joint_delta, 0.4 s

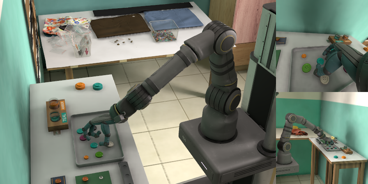R joints -22 7 -14 114 -47 25 108, 550 33 18, 37 29 -88, 62 -78 0, 22, tips 13 16 91, 14 63 91, 5 37 62. Torso joints 333. Base. Camera 758 931 847, -30 -76 -57, -93 37 0

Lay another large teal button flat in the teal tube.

R499521489506472474532501t500500500i500500500m500500499 B500500500
